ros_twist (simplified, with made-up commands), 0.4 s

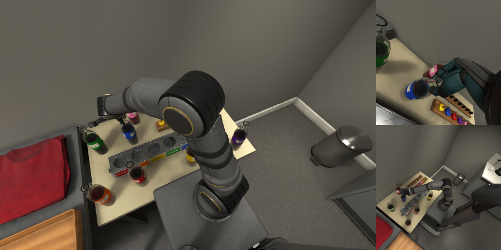R 488 207 186, 0 0 -100, 100 -8 0, 18, tips 13 20 105, 18 51 106, 3 51 105. Base. Camera 4 129 733, 51 -24 -83, -43 -90 0

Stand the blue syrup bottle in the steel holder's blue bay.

twist: {linear: {x: -0.001, y: 0.000, z: 0.096}, angular: {x: 0.00, y: 0.00, z: 0.00}}
gripper: {position: 0.003}
thumb: {thumb_x: 0.000, thumb_y: 0.012, thumb_z: -0.003}
index: {index_x: 0.000, index_y: -0.006, index_z: -0.004}
middle: {middle_x: -0.001, middle_y: -0.005, middle_z: 0.000}
cmd_vel: {linear: {x: 0.000, y: 0.000}, angular: {z: 0.000}}
